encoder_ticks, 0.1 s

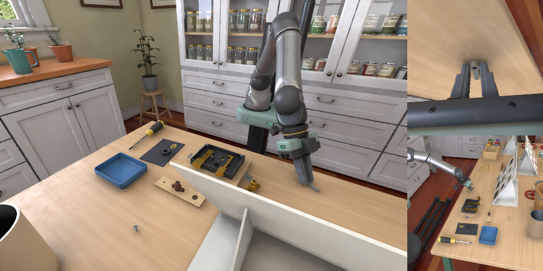R joints -28 40 -9 84 41 36 115, 650 327 16, 28 45 -85, -85 53 0, 14. Torso joints 336. Base. Camera 1128 287 397, -73 -45 -52, -52 85 -1
1727,2503,1951,3004,2519,2460,3360,14,336,0,0,2048

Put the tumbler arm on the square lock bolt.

1713,2490,1935,2985,2482,2489,3355,0,336,0,0,2048
